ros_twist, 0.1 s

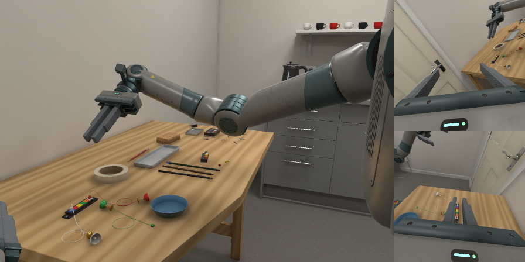R 765 -91 188, -4 84 -55, 100 5 1, 17. L 565 346 246, 87 -48 -7, -46 -77 -43, 128. Camera 173 477 409, 43 -87 -25, -90 -44 1

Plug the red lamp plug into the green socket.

right_twist: {linear: {x: 0.000, y: 0.009, z: -0.003}, angular: {x: -0.03, y: 0.04, z: 0.07}}
right_gripper: {position: 0.017}
left_twist: {linear: {x: 0.000, y: 0.000, z: 0.000}, angular: {x: 0.00, y: 0.00, z: 0.00}}
left_gripper: {position: 0.128}
